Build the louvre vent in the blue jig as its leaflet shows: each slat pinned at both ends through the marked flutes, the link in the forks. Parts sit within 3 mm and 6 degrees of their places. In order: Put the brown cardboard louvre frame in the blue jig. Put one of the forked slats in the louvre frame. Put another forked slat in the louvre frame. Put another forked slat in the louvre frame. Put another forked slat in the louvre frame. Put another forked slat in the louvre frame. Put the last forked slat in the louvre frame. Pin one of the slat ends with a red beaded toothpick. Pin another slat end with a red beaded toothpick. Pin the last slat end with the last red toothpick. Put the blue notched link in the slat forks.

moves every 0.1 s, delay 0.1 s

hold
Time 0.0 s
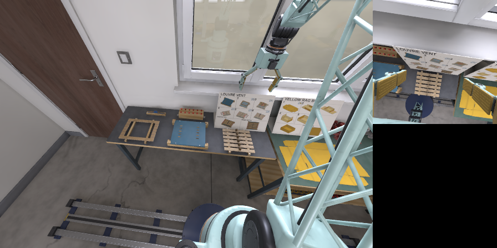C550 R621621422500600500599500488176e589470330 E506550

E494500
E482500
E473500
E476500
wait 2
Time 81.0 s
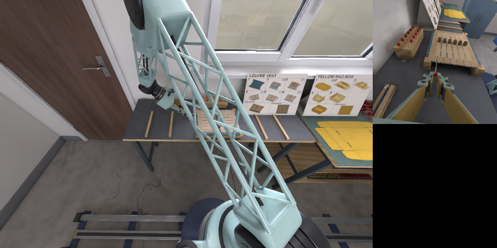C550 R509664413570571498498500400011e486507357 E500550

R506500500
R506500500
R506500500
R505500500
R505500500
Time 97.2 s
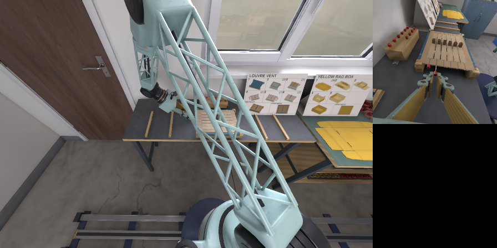C550 R513665406571571499498500400011e486504354 E500550

R506500500
R507500500
R507501500
R500500500
hold
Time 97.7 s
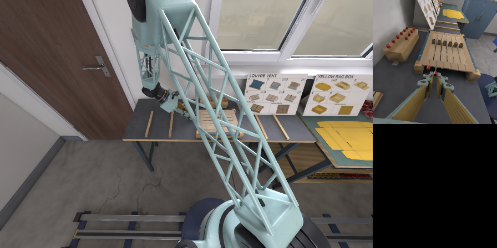C550 R516665406570571499498500400011e488503355 E500550

hold
hold
hold
hold
R497500501500500501500
R494499501
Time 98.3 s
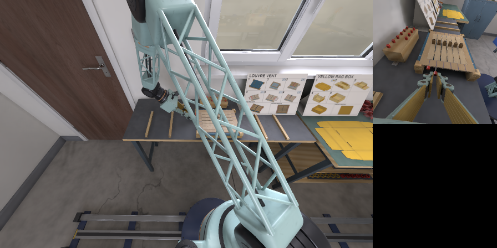C550 R515665406570571499498500400011e487504355 E500550

R494500501
hold
R500500500
hold
R501500500
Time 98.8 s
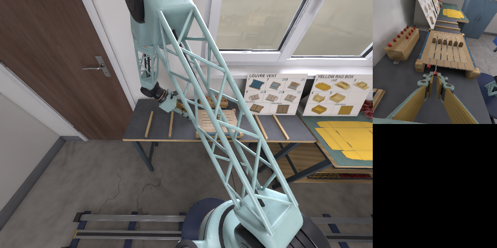C550 R513664406570571499498500400011e487504354 E500550

R503500500
R505500500
R506500500
R506500500
R506500500
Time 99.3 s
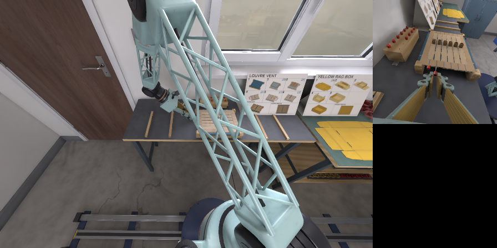C550 R515665406570572499498500400011e488503354 E500550

R506500500
R506500500
R506500500
R507500500
R506500500
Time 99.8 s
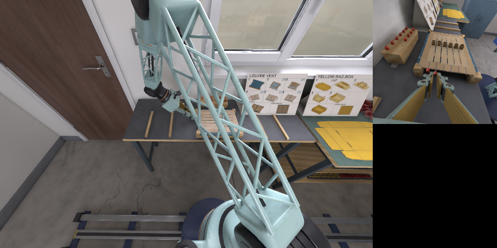C550 R518664406570572499498500400011e490502355 E500550

R506500500
R504500500
hold
hold
R501501500500500500510
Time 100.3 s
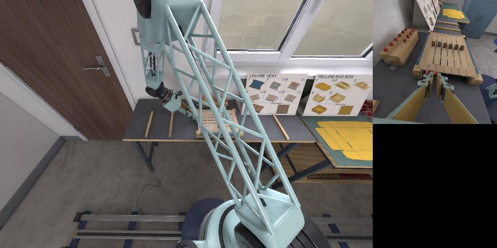C550 R520664406570572499498500400011e491502355 E500550

R501501500500500500504
hold
R500500500
hold
hold
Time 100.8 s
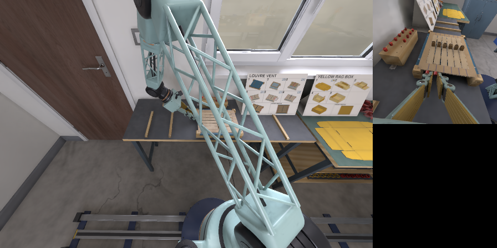C550 R520664406570572499498500400015e491502355 E500550

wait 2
R496495500
R493489500
R493477500
R498469501500500501509
R503470504501502505500
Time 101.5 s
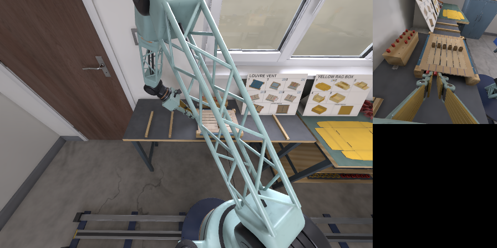C550 R518660406570572499498500400015e491499353 E500550

R508479507501504509500
R514489512501507514500
R517494515501508519500
R521497518502510524500
R522497520503511527500
